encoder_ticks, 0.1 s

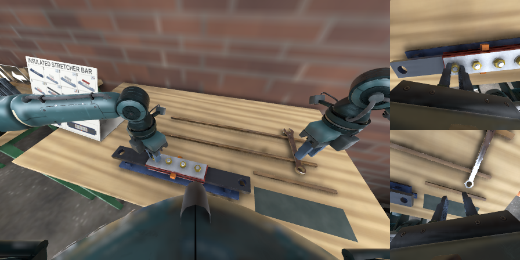R joints 82 82 -73 129 -86 97 -148, 330 -330 127, 0 0 -100, 26 -97 0, 34. L joints 89 44 -91 125 88 -89 46, 352 137 78, -1 0 -100, -57 -82 0, 18. Torso joints 375. Base. Head 0 46. Camera 110 0 454, 70 0 -72, 0 -100 0
2976,2982,1213,3514,1072,3151,364,34,3057,2548,1007,3470,3051,1038,2572,18,375,0,0,2048,2049,2570

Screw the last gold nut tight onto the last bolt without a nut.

2977,2982,1214,3513,1073,3153,363,34,3070,2544,996,3470,3056,1044,2268,0,374,0,0,2048,2050,2570
